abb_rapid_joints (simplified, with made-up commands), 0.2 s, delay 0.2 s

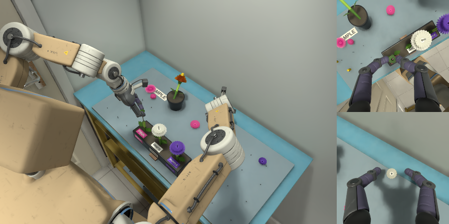R joints 99 13 -127 53 -29 4 -142, 688 -201 60, 62 17 -76, 26 -97 0, 55, tips 0 -36 146, 0 36 147. L joints 129 7 -107 98 -58 19 -127, 422 23 195, 24 -24 -94, -70 -71 0, 13, tips 0 14 146, 0 -16 146. Torso joints 446. Base. Camera -19 -393 917, 52 35 -78, 52 -86 -4
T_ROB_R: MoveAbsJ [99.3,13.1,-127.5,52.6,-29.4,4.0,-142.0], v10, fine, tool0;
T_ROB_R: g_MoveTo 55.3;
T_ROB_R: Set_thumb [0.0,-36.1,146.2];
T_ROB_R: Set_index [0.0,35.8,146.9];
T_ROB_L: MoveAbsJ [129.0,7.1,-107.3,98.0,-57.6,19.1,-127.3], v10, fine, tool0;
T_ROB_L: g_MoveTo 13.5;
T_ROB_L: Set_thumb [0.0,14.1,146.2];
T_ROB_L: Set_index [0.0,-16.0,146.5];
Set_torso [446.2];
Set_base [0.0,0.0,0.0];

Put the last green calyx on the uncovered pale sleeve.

T_ROB_R: MoveAbsJ [99.4,13.1,-127.4,52.9,-29.5,3.8,-141.9], v10, fine, tool0;
T_ROB_R: g_MoveTo 56.1;
T_ROB_R: Set_thumb [0.0,-36.5,146.2];
T_ROB_R: Set_index [0.0,36.1,146.9];
T_ROB_L: MoveAbsJ [128.9,7.4,-107.4,98.5,-57.6,18.8,-127.3], v10, fine, tool0;
T_ROB_L: g_MoveTo 0.1;
T_ROB_L: Set_thumb [0.0,10.8,145.2];
T_ROB_L: Set_index [0.0,-11.1,144.8];
Set_base [0.0,0.1,0.0];
